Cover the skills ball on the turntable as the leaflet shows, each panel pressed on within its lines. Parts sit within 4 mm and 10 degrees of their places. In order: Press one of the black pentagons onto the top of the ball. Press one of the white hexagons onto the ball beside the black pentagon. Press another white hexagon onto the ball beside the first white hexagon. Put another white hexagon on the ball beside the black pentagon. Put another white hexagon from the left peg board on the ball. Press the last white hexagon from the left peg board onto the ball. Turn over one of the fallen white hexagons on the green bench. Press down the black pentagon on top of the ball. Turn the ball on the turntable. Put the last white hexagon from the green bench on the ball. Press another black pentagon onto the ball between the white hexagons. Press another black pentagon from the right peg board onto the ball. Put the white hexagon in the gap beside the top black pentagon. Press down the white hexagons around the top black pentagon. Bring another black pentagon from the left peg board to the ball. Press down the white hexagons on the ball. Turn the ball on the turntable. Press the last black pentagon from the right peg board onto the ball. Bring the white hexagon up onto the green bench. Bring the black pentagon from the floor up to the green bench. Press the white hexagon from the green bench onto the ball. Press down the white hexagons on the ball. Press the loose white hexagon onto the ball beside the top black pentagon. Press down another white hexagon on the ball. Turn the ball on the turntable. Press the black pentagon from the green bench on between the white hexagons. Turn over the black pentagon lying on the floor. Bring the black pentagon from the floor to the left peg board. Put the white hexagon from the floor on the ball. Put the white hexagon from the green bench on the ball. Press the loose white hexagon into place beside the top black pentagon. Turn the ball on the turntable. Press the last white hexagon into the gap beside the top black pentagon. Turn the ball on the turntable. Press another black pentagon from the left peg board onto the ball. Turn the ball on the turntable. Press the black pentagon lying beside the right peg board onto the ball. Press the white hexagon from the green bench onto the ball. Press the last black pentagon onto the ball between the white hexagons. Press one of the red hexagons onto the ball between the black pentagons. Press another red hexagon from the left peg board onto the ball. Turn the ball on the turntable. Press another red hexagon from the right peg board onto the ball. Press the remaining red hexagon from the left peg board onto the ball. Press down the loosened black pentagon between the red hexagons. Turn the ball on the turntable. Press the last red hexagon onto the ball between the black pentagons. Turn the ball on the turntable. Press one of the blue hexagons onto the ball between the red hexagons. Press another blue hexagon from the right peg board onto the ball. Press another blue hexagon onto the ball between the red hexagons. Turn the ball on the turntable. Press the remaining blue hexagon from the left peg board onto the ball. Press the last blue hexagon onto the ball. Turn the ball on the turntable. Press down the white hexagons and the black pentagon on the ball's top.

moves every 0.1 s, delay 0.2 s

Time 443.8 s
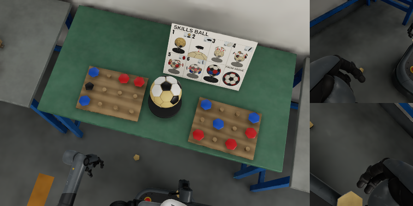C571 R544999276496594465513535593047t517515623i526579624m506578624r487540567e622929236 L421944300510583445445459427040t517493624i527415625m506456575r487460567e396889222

Re502484539
hold
Re500497508
hold
hold
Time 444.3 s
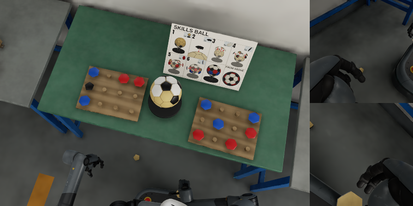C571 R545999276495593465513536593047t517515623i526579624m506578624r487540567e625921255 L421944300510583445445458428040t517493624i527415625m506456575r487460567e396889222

hold
R501502500
R501505500
R500510500
R500513500
R501513500
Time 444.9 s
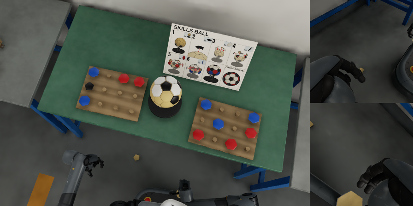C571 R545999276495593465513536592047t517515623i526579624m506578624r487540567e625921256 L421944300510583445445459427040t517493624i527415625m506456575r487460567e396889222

R500511500
R499508500
R500505500t500502500i500498500m500498500
R501503500499500500500t500504500i500499500m500499500
Rt500502500i500498500m500498500
